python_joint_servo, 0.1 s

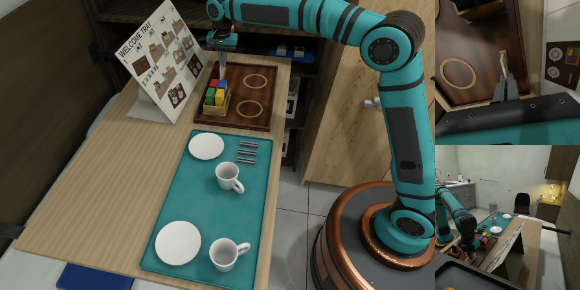R joints 24 24 76 0 80 62, 823 -344 70, 0 0 -100, 100 6 0, 3. Camera 544 644 727, 20 -64 -74, -96 -27 -4
arm.servo_j([0.425, 0.418, 1.319, 0.003, 1.396, 1.087])
arm.gripper.move(0.003)

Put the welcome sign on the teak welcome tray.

arm.servo_j([0.425, 0.420, 1.330, 0.003, 1.384, 1.087])
arm.gripper.move(0.000)
